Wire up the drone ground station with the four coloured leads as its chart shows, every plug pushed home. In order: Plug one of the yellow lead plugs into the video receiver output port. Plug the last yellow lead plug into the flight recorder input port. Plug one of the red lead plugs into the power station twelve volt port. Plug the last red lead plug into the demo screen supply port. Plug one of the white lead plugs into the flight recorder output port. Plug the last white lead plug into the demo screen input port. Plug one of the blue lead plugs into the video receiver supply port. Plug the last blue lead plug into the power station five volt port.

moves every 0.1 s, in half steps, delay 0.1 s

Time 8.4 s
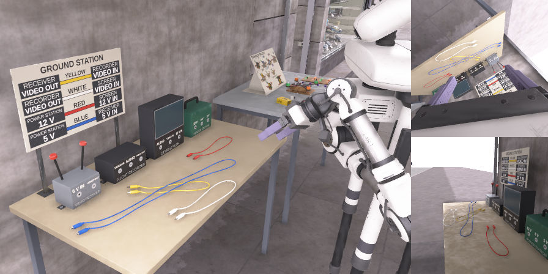C524 R549604489431568525442469425110e631632433

hold
B503501495
B512504484
B524508468
B536511452
B545513440
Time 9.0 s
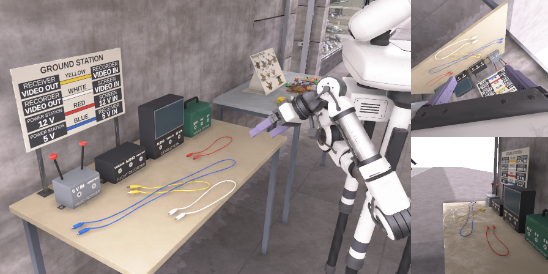C524 R542603495433568530437469429110e623632434

B551514433
B552515431
B550515432
B545513439
B538511449
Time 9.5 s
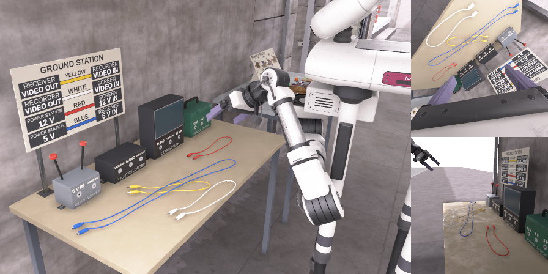C524 R514604526442568545422469446110e580632446

B527508464
B515505480
hold
hold
hold
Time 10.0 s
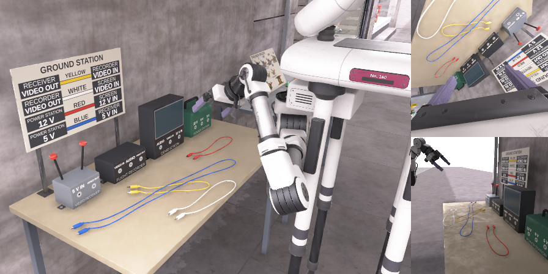C524 R506604540447568550417469453110e560632456

hold
hold
hold
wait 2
R503500506503502497500
R506502517507504496500e500502500
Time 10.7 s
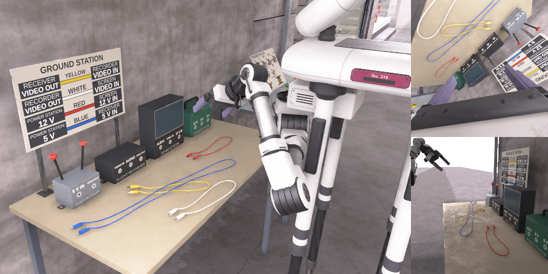C524 R506604539446568550417469453110e561632456

R511502528511508491500e500498500
R517500540517512486500e497498500
R524498549524514482500e499498501
R531496559528516477500e496502501
R537490565534518472500e496502501
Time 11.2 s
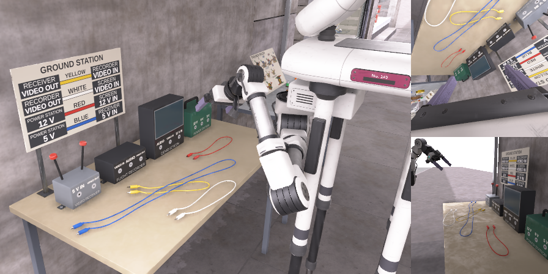C524 R510604547457566562411483457110e560632456

R544482569538520465500e497500500
R548472571544520459500e494502503
R550458569549518450500e494504503
R547446564552518442500e492508503
R540432554555516433500e493504504
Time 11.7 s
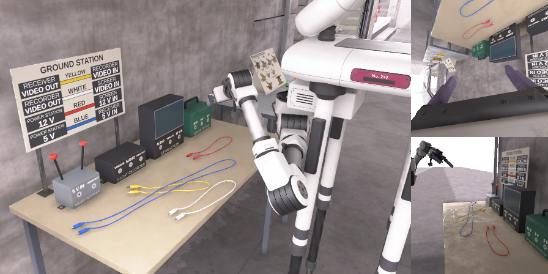C524 R522598565490548587407527474110e559632456

R528420545555512425500e496502501
R509410534555508416500e496502501
R483406523556506409500e490508504
R455410511555504399500e492508503
R425422502552500391500e494506503
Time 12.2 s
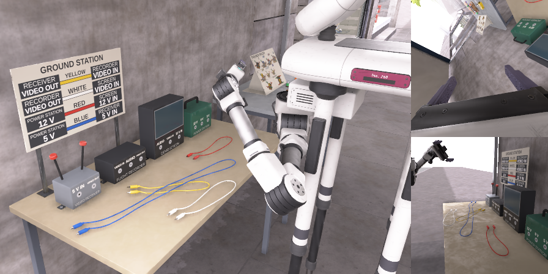C524 R527577576516498599448585510110e557632457

R394444493548496387500e497504503
R368474488544494383500e496508501
R349512485539494375500e496506501
R340554485534492370500e497506503
R343596488527490368500e497504503
